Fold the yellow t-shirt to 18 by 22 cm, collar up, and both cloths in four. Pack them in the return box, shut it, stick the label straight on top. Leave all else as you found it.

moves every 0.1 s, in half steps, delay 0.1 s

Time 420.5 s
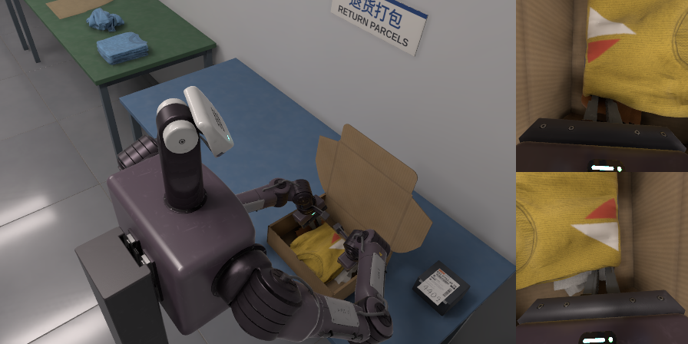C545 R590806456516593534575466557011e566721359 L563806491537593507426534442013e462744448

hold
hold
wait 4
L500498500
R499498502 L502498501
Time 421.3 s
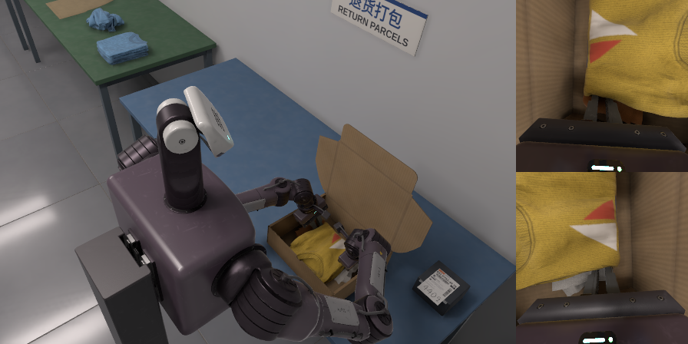C545 R591806457516593534575466557011e566721360 L564805491537593507426534442013e463743448

R501498503 L503498502
R501498506 L503500502
R503498507 L506500502
R504498508501500498500 L508498503
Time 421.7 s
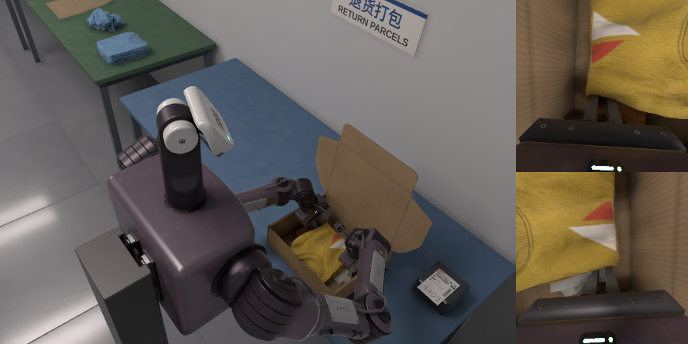C545 R591806458516593534575466557011e566721361 L565806492537593507426534442013e464743449

R506498506 L507496504
R506498506 L507498504
R506498506 L507500504
R507498504 L508498506
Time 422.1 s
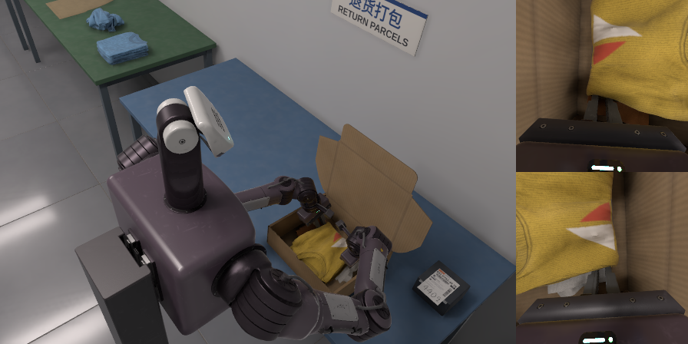C545 R593806460516592535574466557011e566720363 L567806493537593507426534442013e466742450

R507498504 L506498506
R507498504 L506498506
R504496505 L505498503
R503496502 L503496502
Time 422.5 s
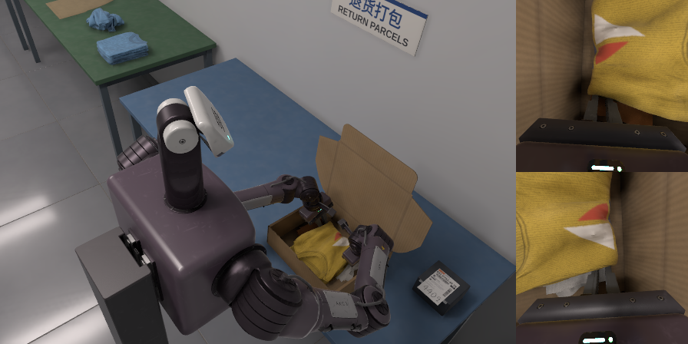C545 R595806461516592534574466557011e566720365 L569806495537593507426534442013e468740451

R502498501 L502498501
hold
R498498499
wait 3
R498498499 L498498499
R500498500501500498500 L500498500501500498500
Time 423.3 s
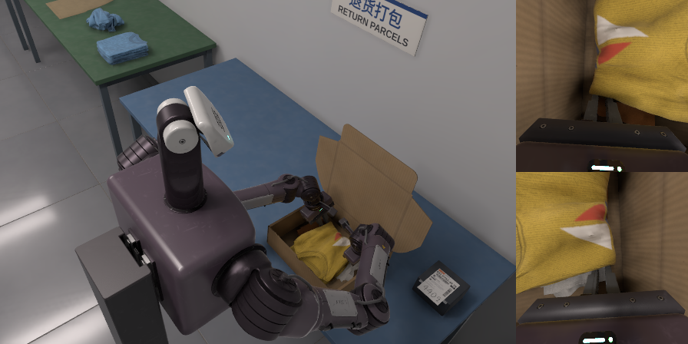C545 R595806462516592534574466557011e565719366 L570806495537593507426534442013e469740452

R501498503502498497500 L503498499
R503500502502498497500 L502498501502500497500
R503498502502500497500 L503498502503500495500
R502498504503500495500 L505498503503500495500
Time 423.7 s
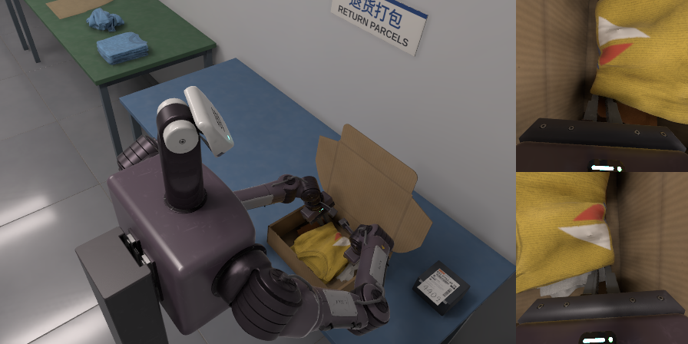C545 R596806462518592536573463558011e565719366 L571806495539592509427537443013e469740452

R503498502503500495500 L505498503502500497500
R503498502502500497500 L502498504502500497500
R503498502 L501498503502500497500
R499498502501500498500 L500498500
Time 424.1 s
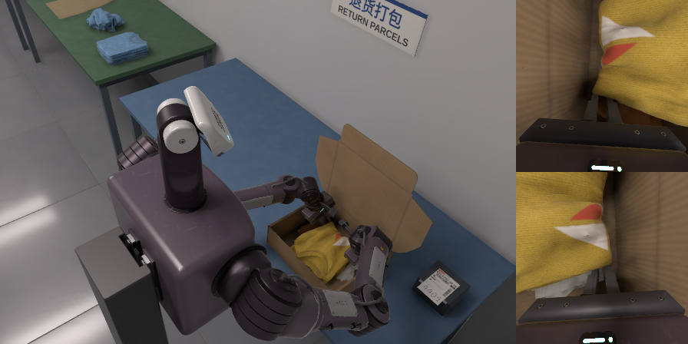C545 R597806463520590538572460557011e565720366 L572806496542590510428540444013e468740453

R498498499 L498498499501500498500
hold
hold
hold
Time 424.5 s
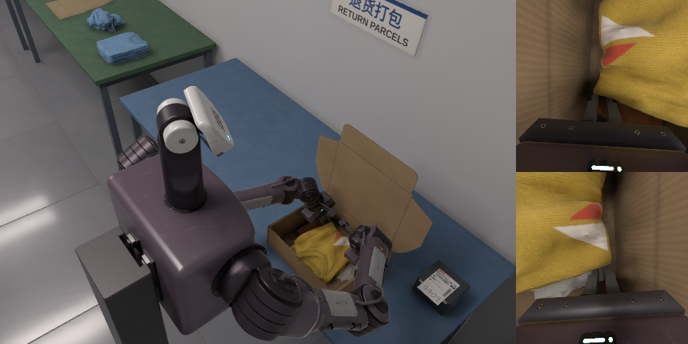C545 R598806463521590538572460557011e565720366 L572806496542590511428541444013e468740453

hold
R504496491499502497500 L493498507503498502500
R511496481496504495500 L485496514507496504500e503496502
R515494474491506492500 L479492520510494509500e498498506
R516488472490508491500 L478490519514494512500e495498514
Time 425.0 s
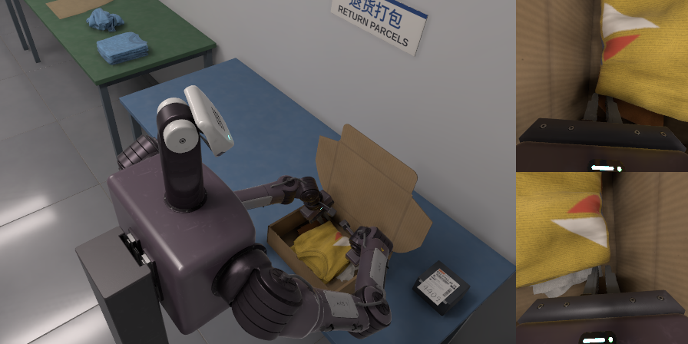C545 R599806461524590535572459556011e566719364 L570805499539591515428540444013e467740453

R508476474491506496500 L478478514509494508500
R496466481 L482468502
R487456484498500503500 L481456492498500503500
R482450480 L477450487
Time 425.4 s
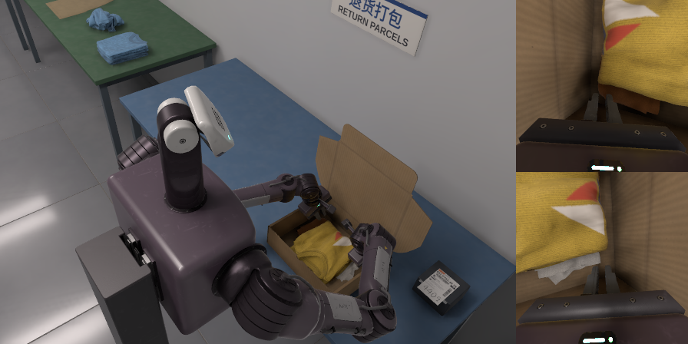C545 R600800456527592530573460556011e568718362 L566800501534592520427539444013e465741454

R483452479499498504500e514486483 L477452487496502502500
R484458477499498504500 L475458488494502501500
R486460474501498506500 L473460489494502498500
R487462469501498506500 L471462493494502498500
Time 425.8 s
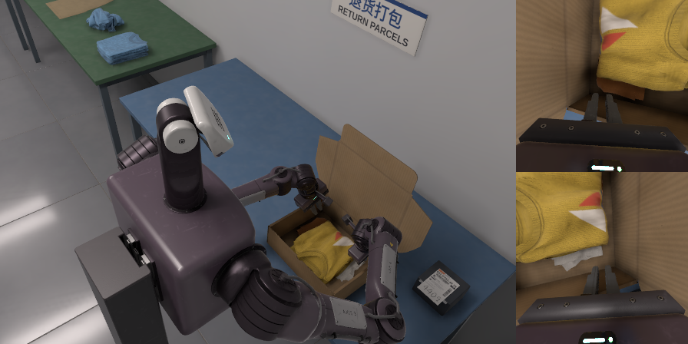C545 R597790452524592530573463557011e571716356 L561790498533593517426537443013e462743450

R487464465501498506500 L468462493494502498500
R489466463502498504500 L467466492494502498500
R490470464502500504500 L467472495496502499500
R492474468502500504500 L469476496496502499500
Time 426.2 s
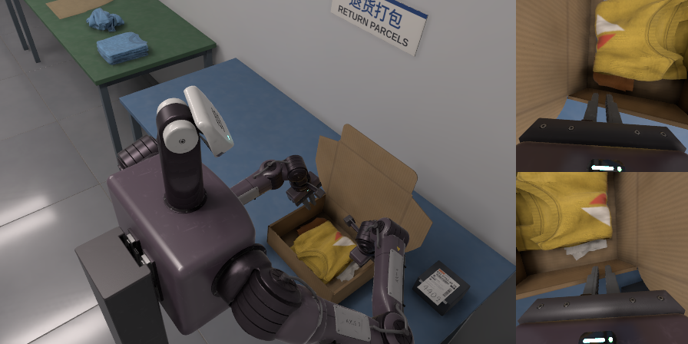C545 R595782444521593532574464557011e573715348 L554782497535593512426535443013e460745443

R494482477501498503500 L475482498
R495488482 L483488500497500501500
L490494500
R497498498
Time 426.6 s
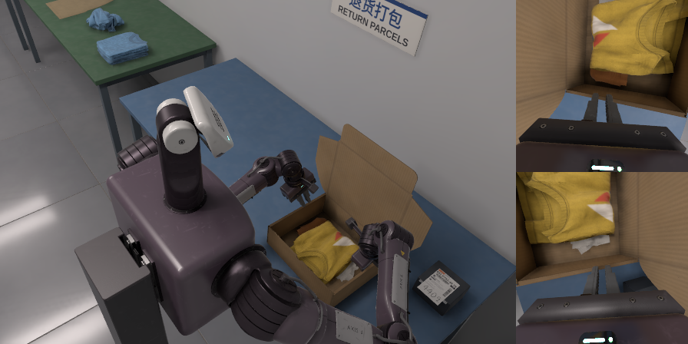C545 R594779439519593532574465557011e574714342 L550779496535593510426534442013e461746438

hold
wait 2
R498498499
L498498499e503496517
Le504496527
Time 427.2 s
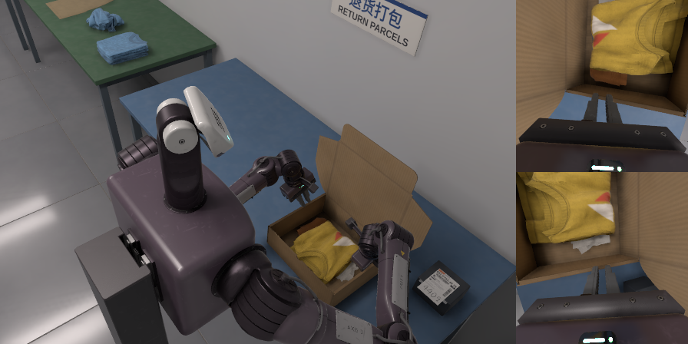C545 R594779439519593532574465557011e574714342 L550779496535593510426534442013e461746438

Le504494529
Le504494529
Le505494532
Le504492534
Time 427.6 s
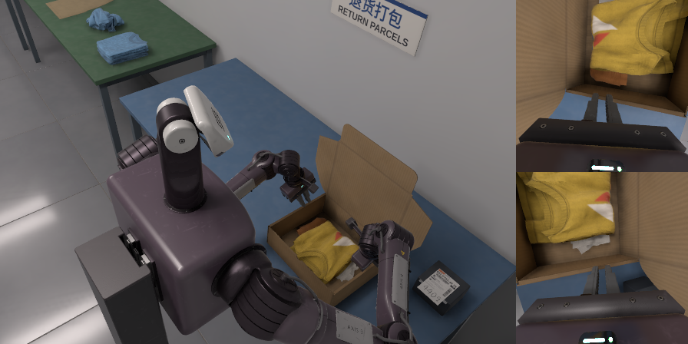C545 R594779439519593532574465557011e574713342 L550779496535593510426534442013e461745443

Le501490537
Le500490543
Le496488548
Le492486550
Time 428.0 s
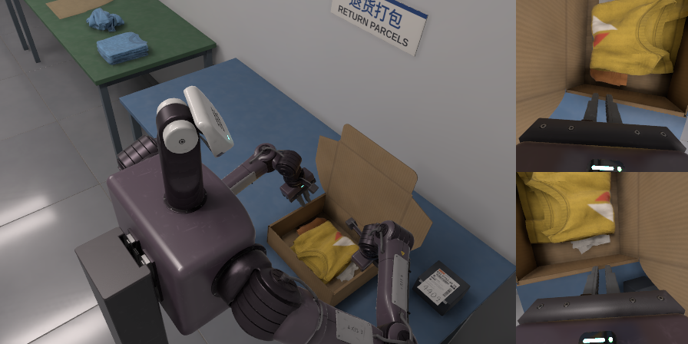C545 R594779439519593532574465557011e574714342 L550779496535593510426534442013e461743451

Le489482555
L498498499e487480559
Le484476559
Le482472558
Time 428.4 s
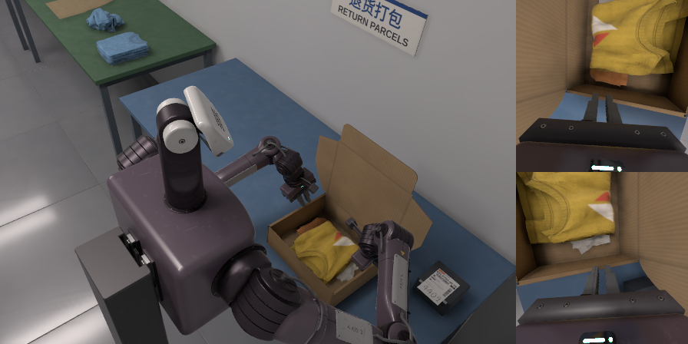C545 R594779439519593532574465557011e574714342 L550779496535593510426534442013e458740462

Le482470558
Le485466558
Le481454571
Le487456559
